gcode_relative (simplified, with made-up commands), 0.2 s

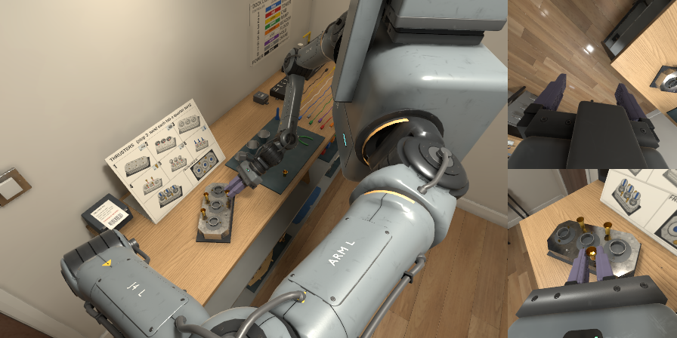R 383 -130 88, 71 44 -55, 53 -85 0, 18. L 481 374 269, 0 0 -100, 0 -100 0, 94. Base. Camera 249 529 951, 5 -67 -74, -100 -7 0

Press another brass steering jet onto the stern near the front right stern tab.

T1 G91 G1 X0.0 Y0.0 Z-5.4 A-0.7 B-0.6 C0.0 S0.0
